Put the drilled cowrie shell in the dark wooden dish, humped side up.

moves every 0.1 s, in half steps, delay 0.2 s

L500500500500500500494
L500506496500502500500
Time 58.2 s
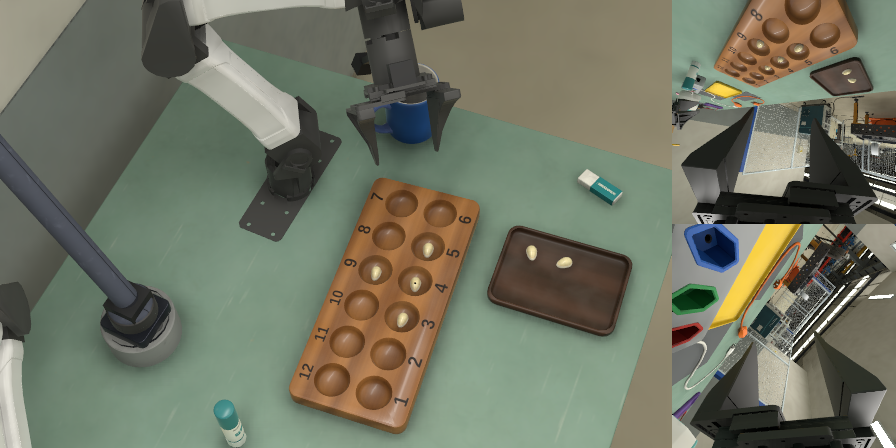C557 R440777303591528471540436565075 L503765446522569431597492523075

L501514487501506502476
L504530471501512504500
L507550457505518507479
L506570444508522510500
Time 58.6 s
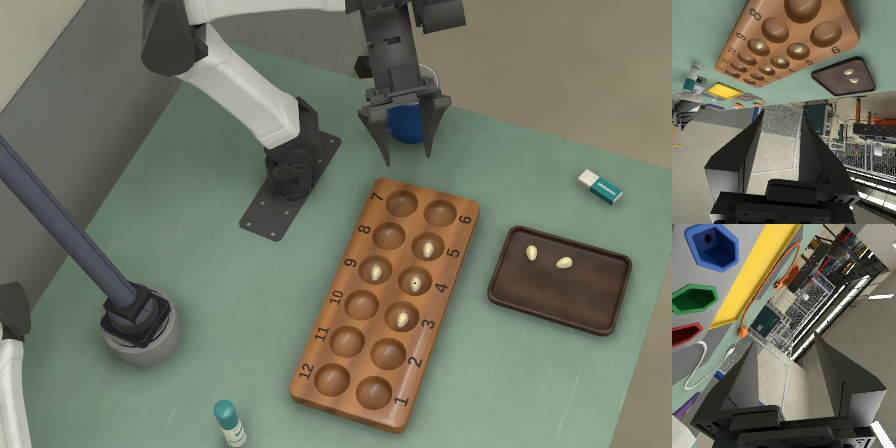C557 R440777303591528471540436565075 L504766444520569430598492520049

L501582437510528509500
L497586437510530509500
L496582446510526509500
L497568460507522508500
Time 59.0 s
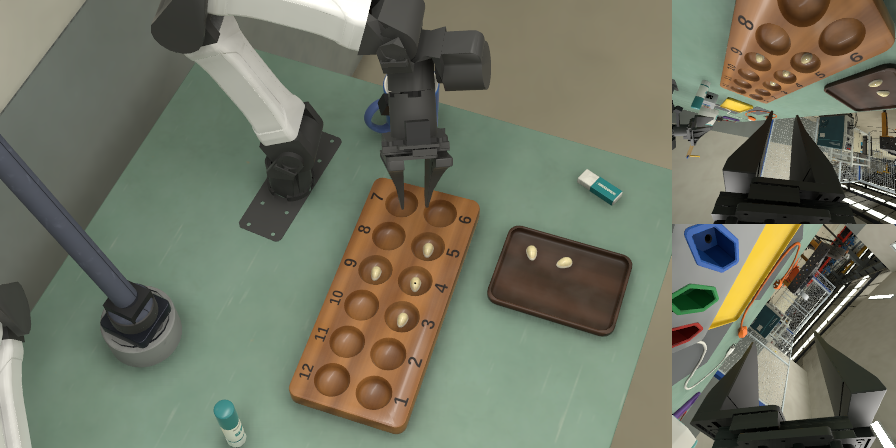C557 R440777303591528471540436565075 L505779432505572431600496504028

L495550476506516504500
L494532490
hold
L496510501503502503500
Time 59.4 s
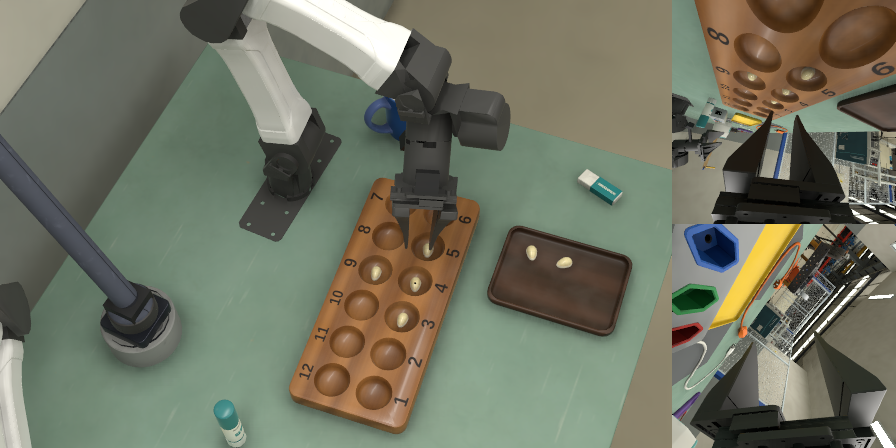C557 R440777303591528471541436565075 L506790425495575434600499491028

L496508501
L496506501503502501497
L497506497501502497497
L496514491500504496500
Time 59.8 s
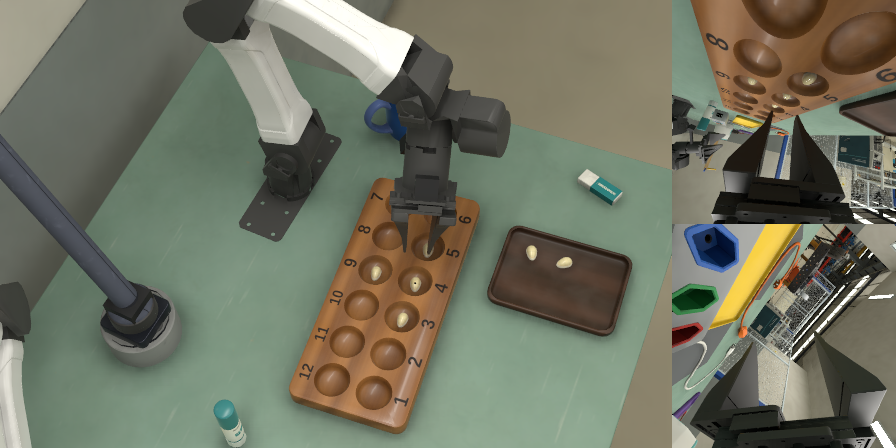C557 R440777303591528471540436565075 L505791425494575434600500491028

L495524482502506493500
L496532478501506491500
L494538479501506491500
L495540487
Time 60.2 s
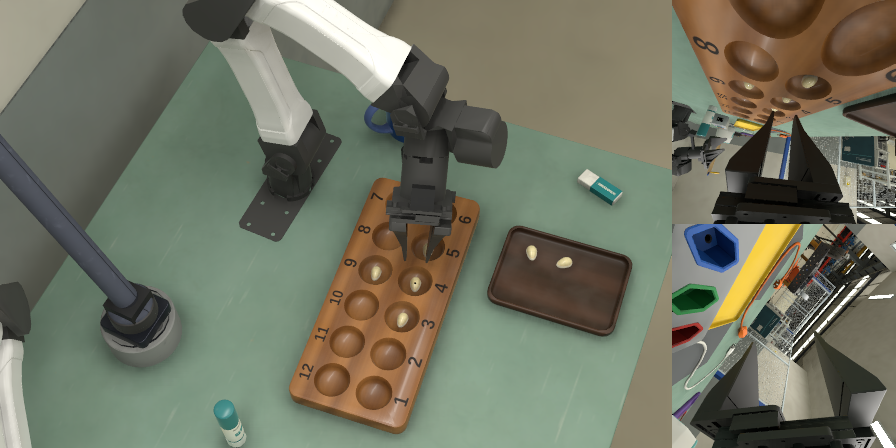C557 R440777303591528471540436565075 L505794422494575435599497487025

L496534491501502497500
L498526494
L497520499
hold
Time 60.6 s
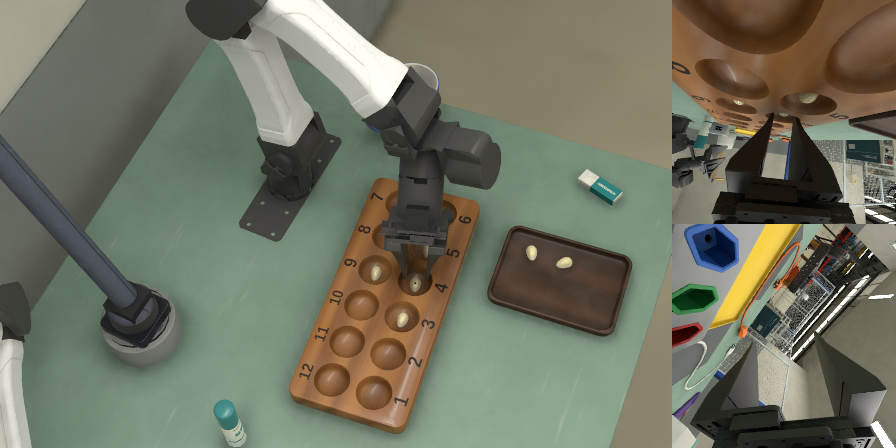C557 R440777303591528471541436565075 L504799419496575434599492485025

hold
L496516506505498502497
L493518505
L493520503
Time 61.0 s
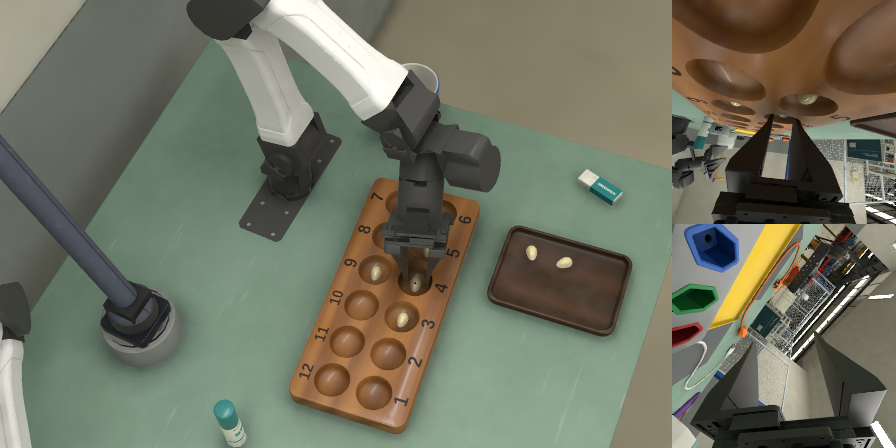C557 R440777303591528471540436565075 L505800418496574433598491485024

L493520503
hold
L496518506505500502497
hold
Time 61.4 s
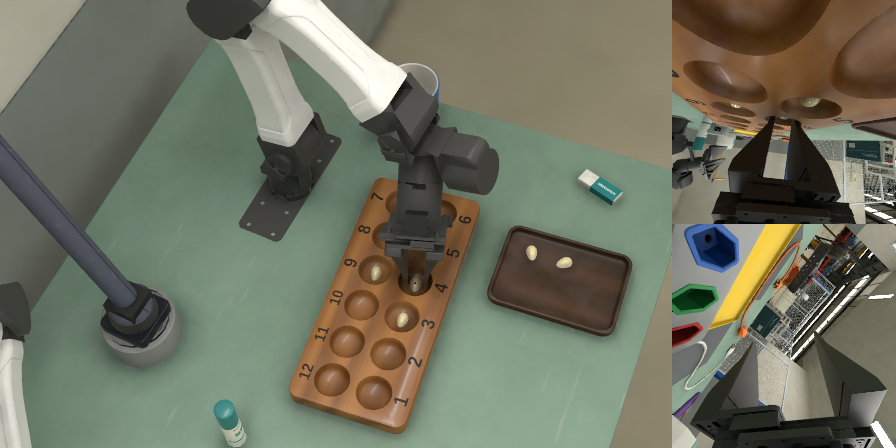C557 R440777303591528471540436565075 L504801417496574433599492485022

L497514508504500500497
hold
L497514508504500500497
hold
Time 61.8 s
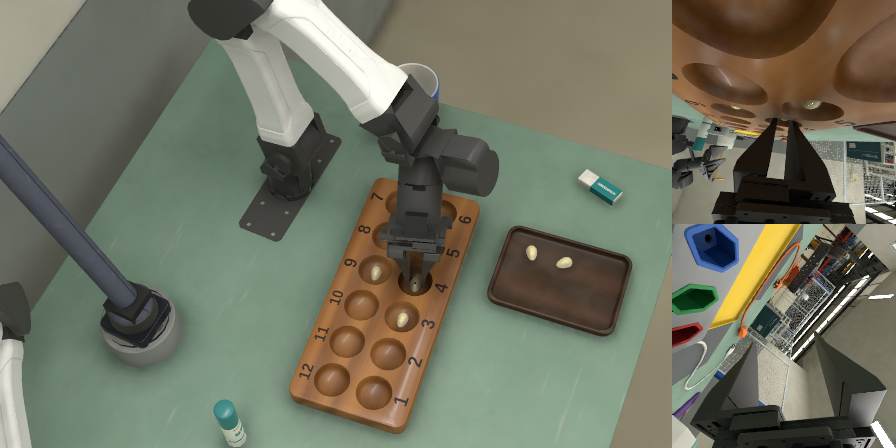C557 R440777303591528471540436565075 L504801417496574433599492485016

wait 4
L494504507
L496488506
L505462507505498502500
L523436504499496498500
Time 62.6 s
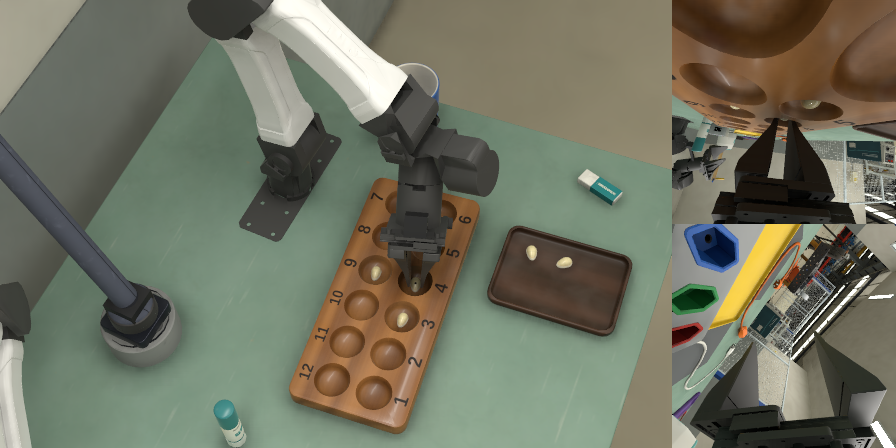C557 R440777303591528471540436565075 L504801417496574433599492485014

L560428500496492495500
L590440500494488496500
L608464497493486498500
L611484493492486501500
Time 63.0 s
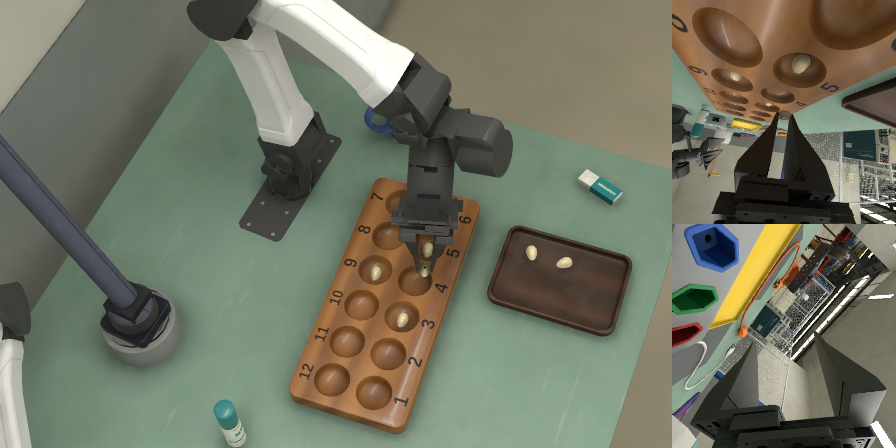C557 R440777303591528471541436565075 L510791418498575433599493489015

L610504492492486501500
L612518489492488501500
L593540490492488501500
L570554492494488500500
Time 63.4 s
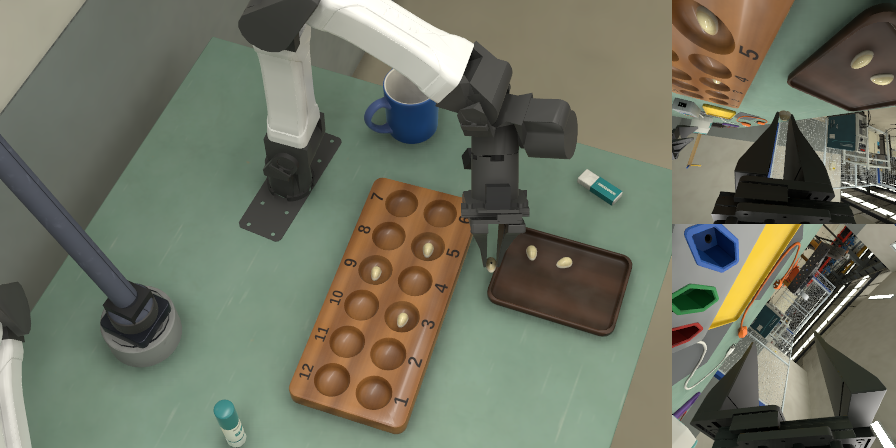C557 R440777303591528471540436565075 L532789417505571430600491498014

L539552496496492501500
L517540500
L503526501
hold
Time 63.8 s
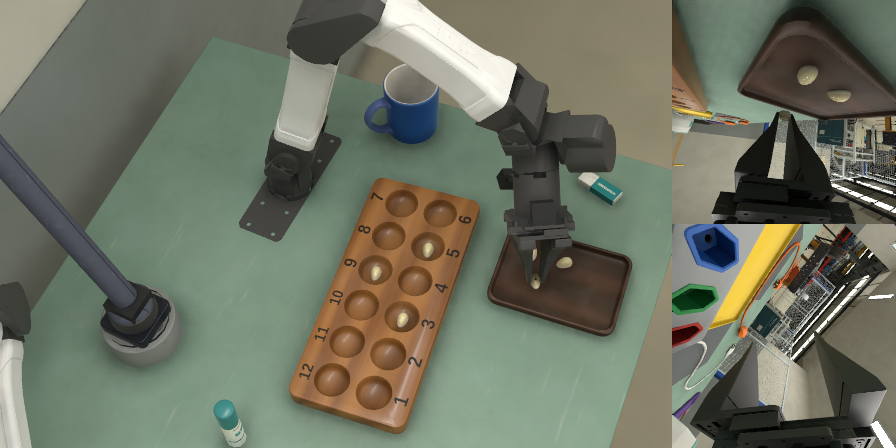C557 R440777303591528471540436565075 L544797416510569428599490504014

hold
hold
L494516502
L495522504
L493526505
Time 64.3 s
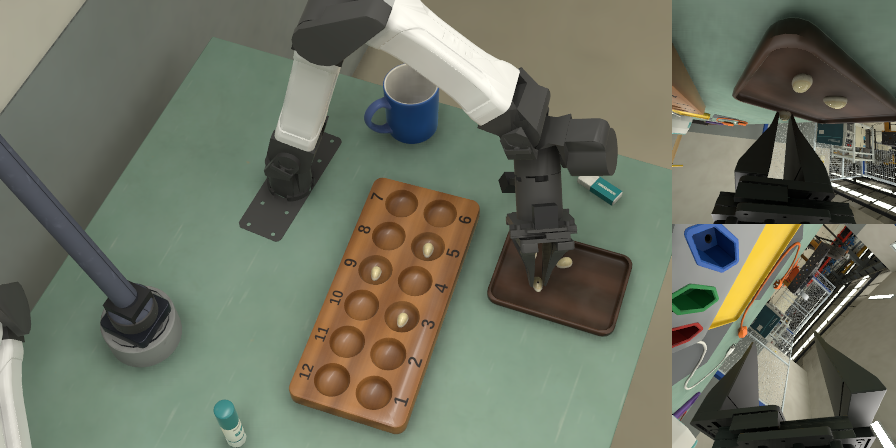C557 R440777303591528471541436565075 L545799416510569428599490504014

L494526502
L496522501
L498518501
hold
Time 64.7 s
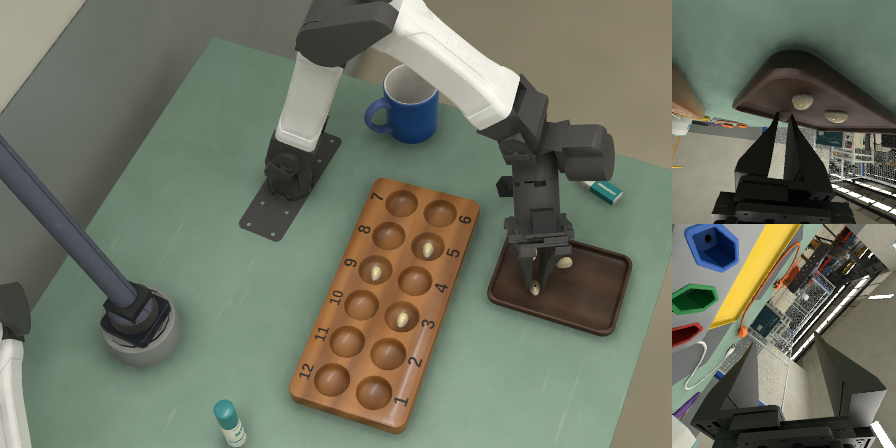C557 R440777303591528471540436565075 L544802417510569428599491505014

hold
hold
L494514502501500504514
hold
hold
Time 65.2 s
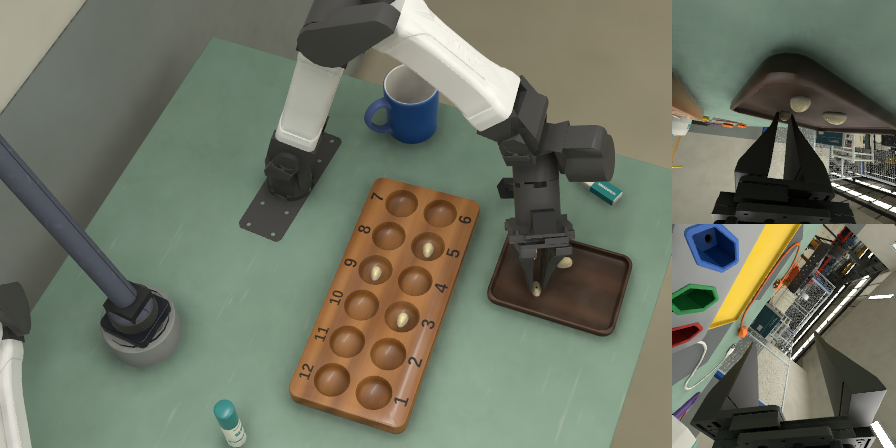C557 R440777303591528471540436565075 L544802416510569428599490504014

hold
L495508504
L493494505
L494468511501500504506
L495430521
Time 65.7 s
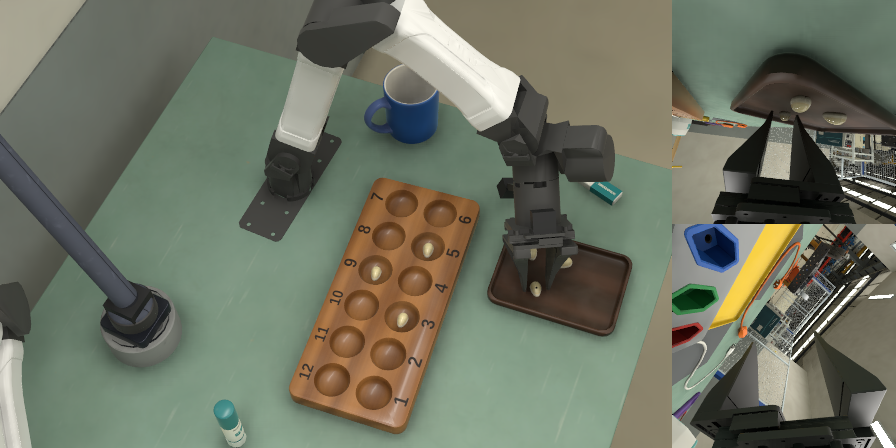C557 R440777303591528471540436565075 L544802417510569428599490504028

L503400531499500496508
L506390538
L504408537496500495503
L500436528
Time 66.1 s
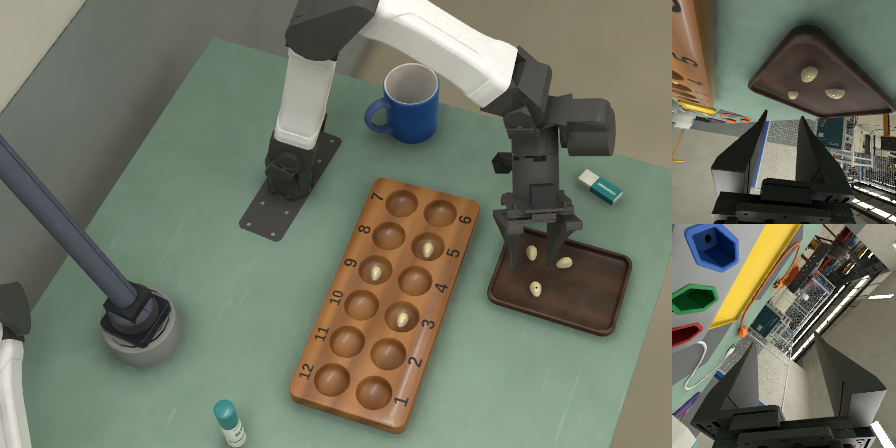C557 R440777303591528471541436565075 L543791422508570429600493505042

L499460515
hold
L503482501
hold
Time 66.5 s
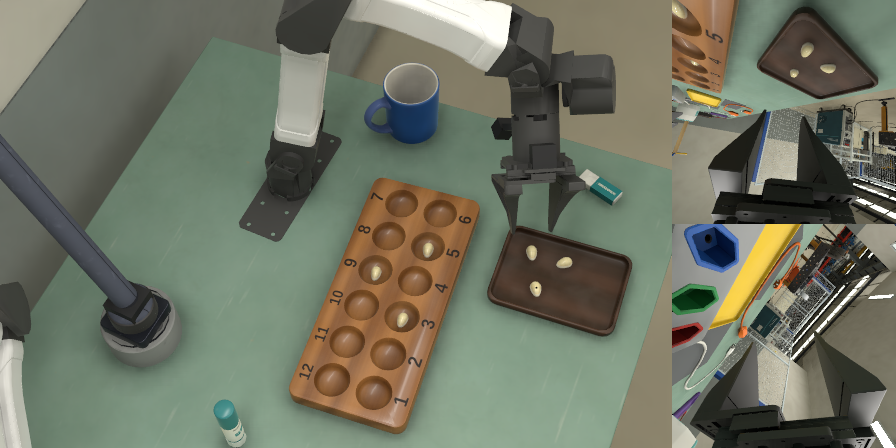C557 R440777303591528471540436565075 L542782427508570429600494505045

hold
hold
L504486500
hold
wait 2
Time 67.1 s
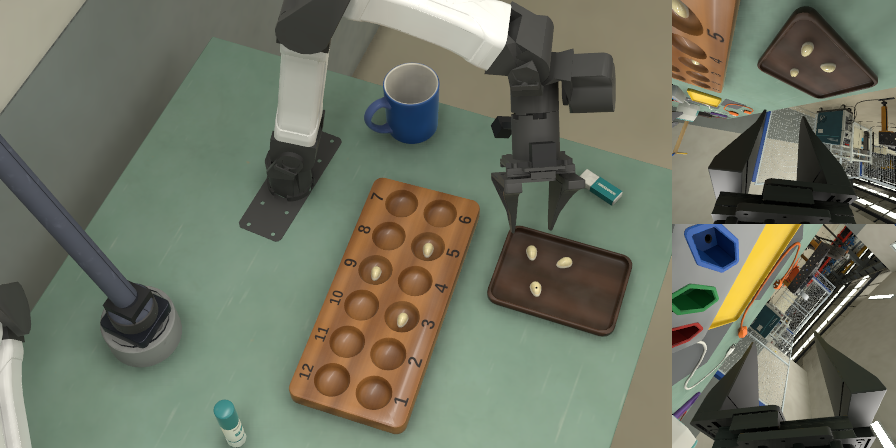C557 R440777303591528471541436565075 L542781427508570429600494505045

hold
hold
hold
hold
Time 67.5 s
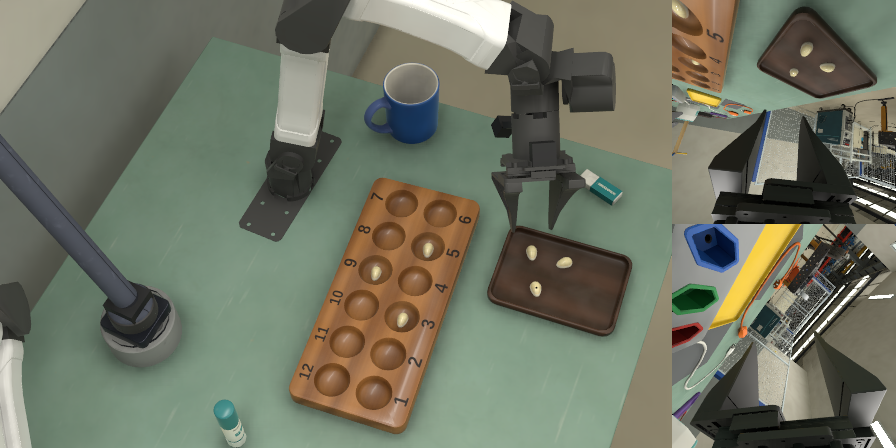C557 R440777303591528471540436565075 L542781427508570429600493505045

hold
hold
hold
hold
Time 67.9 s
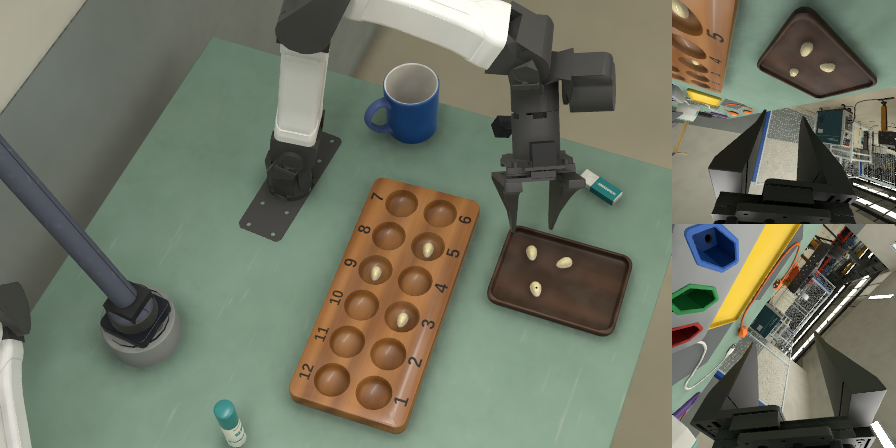C557 R440777303591528471540436565075 L542781427508570429600493505045

done
